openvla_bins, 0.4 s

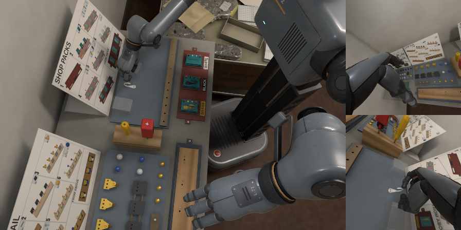R -183 -177 1162, -5 36 93, -54 78 -33, 6, tips 17 31 107, 25 62 109, 6 44 75, -13 40 66. L 89 155 525, -6 36 93, 94 -30 17, 96, tips 17 13 122, 29 -106 123, 6 -107 125, -18 -107 121. Base. Camera 1097, 6 -36 -93

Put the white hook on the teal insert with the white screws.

110 130 131 128 128 128 16 128 128 128 128 128 128 128 128 128 128 128 128 128 128 128 128 128 128 255 128 128 128 128 128 128 128 128 128 128 128 128 128 128 128
